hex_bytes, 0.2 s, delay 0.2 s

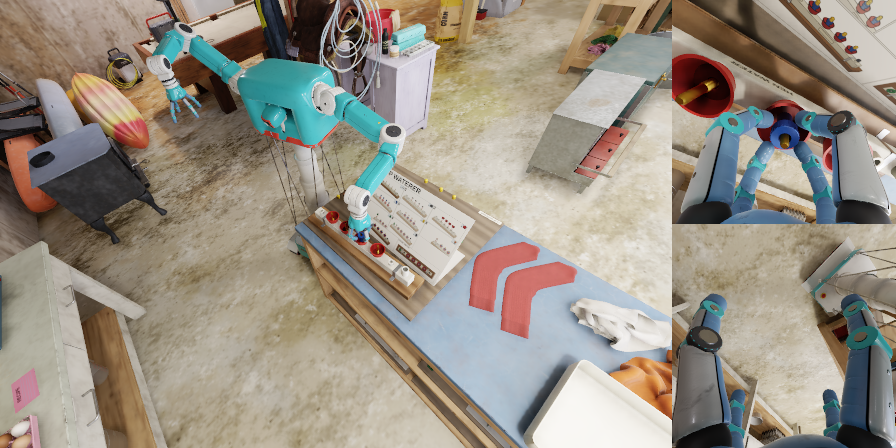R -797 613 1237, 0 100 -2, 83 -1 -55, 126, tips 0 -73 123, 72 0 123, 0 72 123, -72 0 123. L -25 897 649, -1 100 -1, 88 1 47, 33, tips 0 24 123, 23 0 123, 0 -23 123, -23 0 123. Base. Camera 1849, -11 78 62, 99 14 0

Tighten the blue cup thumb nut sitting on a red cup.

8008008008008008000008008008008008008008008008008008008007F4806811800800800BC9800800800800800800800800800800800800800800800
